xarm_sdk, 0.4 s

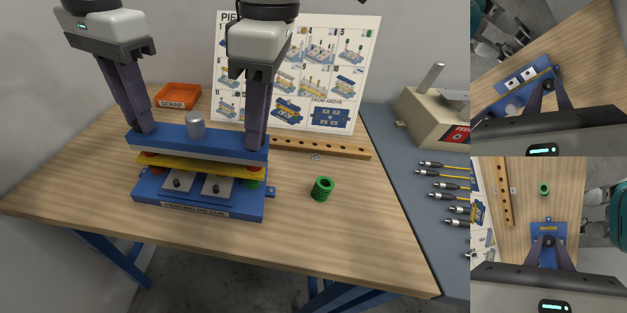R 412 -56 157, 0 0 -100, -92 39 0, 31. L 463 148 157, 0 0 -100, 59 81 -1, 29. Base. Head -3 45. Camera 151 -5 366, 71 -4 -70, -6 -100 0
right.set_servo_cartesian([412.0, -55.7, 156.9, -180.0, 0.1, -113.0])
right.set_gripper_position(205)
left.set_servo_cartesian([462.6, 147.8, 157.2, -179.7, -0.1, 144.0])
left.set_gripper_position(192)
base.move(0.0, 0.0, 0.0)
head.move(-3.4, 44.7)

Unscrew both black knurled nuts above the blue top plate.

right.set_servo_cartesian([412.2, -55.6, 156.9, -180.0, 0.1, -71.7])
right.set_gripper_position(130)
left.set_servo_cartesian([462.6, 147.8, 156.2, -179.7, -0.1, 185.0])
left.set_gripper_position(132)
